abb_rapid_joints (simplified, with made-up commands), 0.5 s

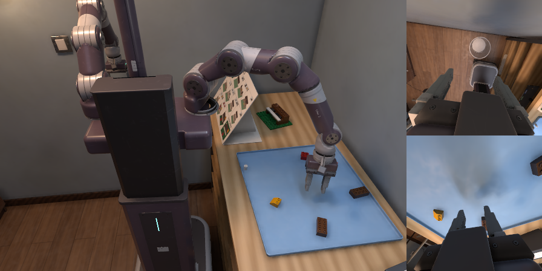R joints 115 51 26 72 -19 32 -85, -170 -589 79, -17 6 -98, -24 -97 -2, 45. L joints 5 30 22 90 0 37 -5, 476 225 197, 0 0 -100, 0 -100 0, 94. Torso joints 805. Base. Camera -866 -194 886, 79 0 -62, -3 -100 -4
T_ROB_R: MoveAbsJ [115.1,50.6,26.0,72.1,-19.4,32.0,-84.6], v10, fine, tool0;
T_ROB_R: g_MoveTo 44.7;
T_ROB_L: MoveAbsJ [5.2,30.2,22.3,90.2,0.1,37.3,-5.2], v10, fine, tool0;
T_ROB_L: g_MoveTo 94.0;
Set_torso [805.3];
Set_base [0.0,0.0,0.0];

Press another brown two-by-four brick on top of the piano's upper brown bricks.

T_ROB_R: MoveAbsJ [124.8,62.4,19.3,59.3,-19.3,37.5,-91.0], v300, fine, tool0;
T_ROB_L: MoveAbsJ [5.1,30.2,22.4,90.2,0.0,37.3,-5.1], v10, fine, tool0;
